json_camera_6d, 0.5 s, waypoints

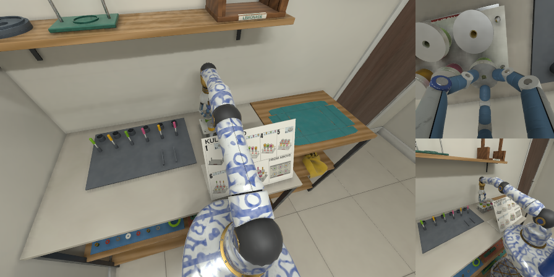R 2 -145 954, 0 64 77, -90 -34 28, 23, tips 0 -19 147, 18 11 147, -16 9 148. Base. Head -14 50. Camera 764, 0 -64 -77
{"arm": {"position": [0.002, -0.145, 0.954], "rotation": [-0.443, 0.690, -0.572, -0.896, -0.344, 0.280], "gripper": 0.023, "thumb": [0.000, -0.019, 0.147], "index": [0.018, 0.011, 0.147], "middle": [-0.016, 0.009, 0.148]}, "base": [0.000, 0.000, 0.000], "head": [-0.237, 0.877]}

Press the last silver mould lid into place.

{"arm": {"position": [0.002, -0.149, 0.950], "rotation": [-0.443, 0.683, -0.581, -0.896, -0.338, 0.288], "gripper": 0.005, "thumb": [0.000, -0.008, 0.147], "index": [0.011, 0.006, 0.147], "middle": [-0.008, 0.005, 0.147]}, "base": [0.000, 0.000, 0.000], "head": [-0.237, 0.877]}
